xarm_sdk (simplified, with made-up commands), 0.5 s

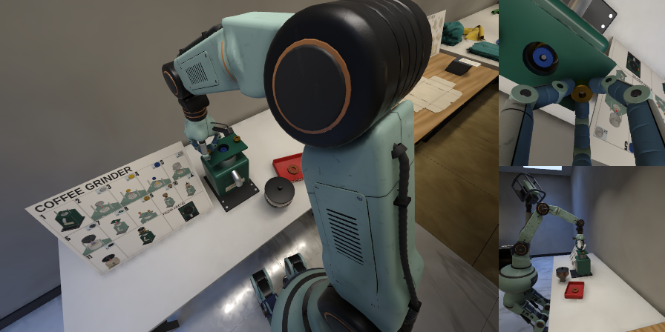R 468 162 996, 0 0 -100, -32 95 -1, 19, tips 0 -17 146, 16 8 146, -15 9 146. Base. Head -22 53. Camera 45 182 1452, 55 -22 -80, -37 -93 0
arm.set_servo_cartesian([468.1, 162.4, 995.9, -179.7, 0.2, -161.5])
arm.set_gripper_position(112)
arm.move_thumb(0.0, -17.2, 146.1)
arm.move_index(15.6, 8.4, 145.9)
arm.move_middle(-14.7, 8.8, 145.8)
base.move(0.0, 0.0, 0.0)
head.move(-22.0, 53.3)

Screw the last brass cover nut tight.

arm.set_servo_cartesian([467.0, 162.5, 996.7, -179.7, 0.4, -230.3])
arm.set_gripper_position(23)
arm.move_thumb(0.0, -2.6, 139.0)
arm.move_index(-3.7, -1.3, 134.6)
arm.move_middle(2.7, -1.9, 135.0)
base.move(-0.1, -0.1, 0.0)
